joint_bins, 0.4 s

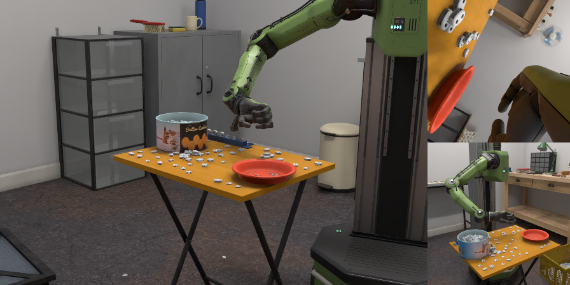R joints -34 62 92 45 -38, 424 -369 113, 99 6 -11, -6 100 0, 4, tips 17 33 106, 18 61 108, 6 43 74, -10 41 66. Torso joints 541. Base. Camera 1881 105 444, -90 -36 -24, -38 93 1

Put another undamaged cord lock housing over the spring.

132 133 130 108 165 39 128 122 128 127 134 128 128 128 128 128 128 128 129 128 128 128
